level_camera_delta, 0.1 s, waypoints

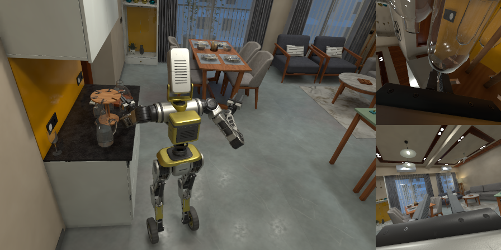R 486 863 1721, 45 -40 80, 87 0 -50, 42. L -479 1012 1820, -69 -33 64, -68 0 -73, 7. Base. Camera 1211, 5 57 82, 100 -9 0

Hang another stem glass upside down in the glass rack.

R499500500 L495500498500500500493 B500500500
